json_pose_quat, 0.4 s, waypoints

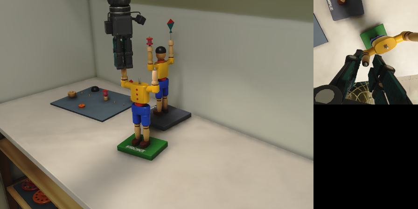R 653 -463 306, -1 0 -100, -66 -75 0, 24. Base. Camera -172 -1106 598, 78 49 -39, 52 -85 -3
{"arm": {"position": [0.653, -0.463, 0.306], "rotation": [0.001, -0.935, 0.354, 0.003], "gripper": 0.024}, "base": [0.000, 0.000, 0.000]}

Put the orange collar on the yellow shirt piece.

{"arm": {"position": [0.663, -0.442, 0.336]}}
